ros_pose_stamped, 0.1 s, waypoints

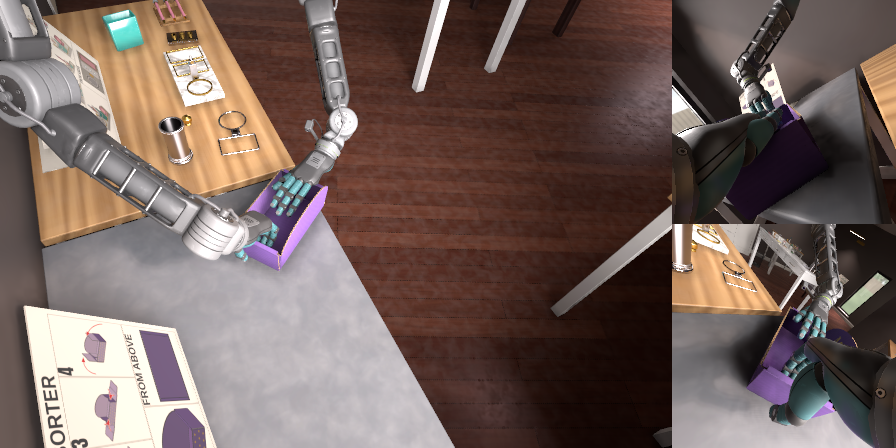R 434 -51 803, 1 0 -100, -46 89 -1, 40, tips 15 19 124, 21 74 126, 4 74 125, -12 74 122. L 350 105 772, 20 -41 -89, -43 78 -45, 27, tips 50 -106 74, 27 -143 97, 4 -153 102, -17 -145 98. Base. Camera 924 -209 1607, -46 36 -81, 53 84 7
right_pose: {position: {x: 0.4336, y: -0.0509, z: 0.8029}, orientation: {x: -0.238, y: 0.971, z: -0.001, w: 0.007}}
right_gripper: {position: 0.0400}
right_thumb: {thumb_x: 0.0148, thumb_y: 0.0191, thumb_z: 0.1242}
right_index: {index_x: 0.0208, index_y: 0.0738, index_z: 0.1257}
right_middle: {middle_x: 0.0038, middle_y: 0.0743, middle_z: 0.1250}
right_ring: {ring_x: -0.0122, ring_y: 0.0743, ring_z: 0.1217}
left_pose: {position: {x: 0.3496, y: 0.1048, z: 0.7715}, orientation: {x: -0.238, y: 0.943, z: -0.229, w: 0.050}}
left_gripper: {position: 0.0272}
left_thumb: {thumb_x: 0.0497, thumb_y: -0.1061, thumb_z: 0.0738}
left_index: {index_x: 0.0268, index_y: -0.1431, index_z: 0.0965}
left_middle: {middle_x: 0.0043, middle_y: -0.1534, middle_z: 0.1016}
left_ring: {ring_x: -0.0174, ring_y: -0.1450, ring_z: 0.0976}
base: {forward: 0.0000, left: 0.0000, turn_left: 0.000}

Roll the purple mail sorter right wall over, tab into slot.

right_pose: {position: {x: 0.4339, y: -0.0520, z: 0.8039}, orientation: {x: -0.238, y: 0.971, z: 0.004, w: 0.005}}
right_gripper: {position: 0.0405}
right_thumb: {thumb_x: 0.0149, thumb_y: 0.0190, thumb_z: 0.1242}
right_index: {index_x: 0.0204, index_y: 0.0734, index_z: 0.1257}
right_middle: {middle_x: 0.0038, middle_y: 0.0736, middle_z: 0.1251}
right_ring: {ring_x: -0.0121, ring_y: 0.0748, ring_z: 0.1216}
left_pose: {position: {x: 0.3491, y: 0.1049, z: 0.7691}, orientation: {x: -0.237, y: 0.943, z: -0.228, w: 0.051}}
left_gripper: {position: 0.0271}
left_thumb: {thumb_x: 0.0502, thumb_y: -0.1051, thumb_z: 0.0748}
left_index: {index_x: 0.0270, index_y: -0.1430, index_z: 0.0963}
left_middle: {middle_x: 0.0043, middle_y: -0.1534, middle_z: 0.1015}
left_ring: {ring_x: -0.0172, ring_y: -0.1451, ring_z: 0.0975}
base: {forward: 0.0004, left: 0.0000, turn_left: 0.000}
